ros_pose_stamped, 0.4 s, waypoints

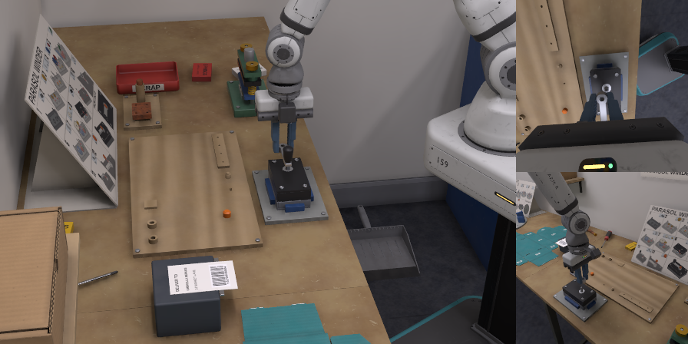R 370 -296 106, 0 0 -100, -88 47 0, 19. Base. Camera 1316 889 1020, -50 -67 -54, -80 60 0
pose: {position: {x: 0.3703, y: -0.2961, z: 0.1057}, orientation: {x: 0.514, y: -0.858, z: 0.000, w: 0.002}}
gripper: {position: 0.0190}
base: {forward: 0.0000, left: 0.0000, turn_left: 0.000}

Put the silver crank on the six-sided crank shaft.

pose: {position: {x: 0.3610, y: -0.2894, z: 0.0868}, orientation: {x: 0.514, y: -0.858, z: -0.002, w: 0.002}}
gripper: {position: 0.0124}
base: {forward: -0.0003, left: 0.0000, turn_left: 0.000}
